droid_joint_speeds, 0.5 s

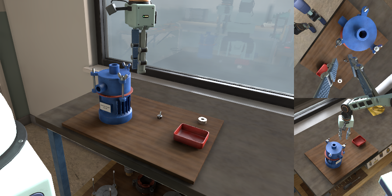R joints -15 32 13 97 -9 51 51, 499 215 234, 2 1 -100, 34 94 2, 36. Torso joints 438. Base. Camera 58 -273 423, 64 64 -42, 72 -69 4

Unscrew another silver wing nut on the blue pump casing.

[-0.24, -0.18, -0.14, 0.23, 0.11, -0.06, 1.12, 0.74, -0.001, 0.000, 0.000, 0.000]
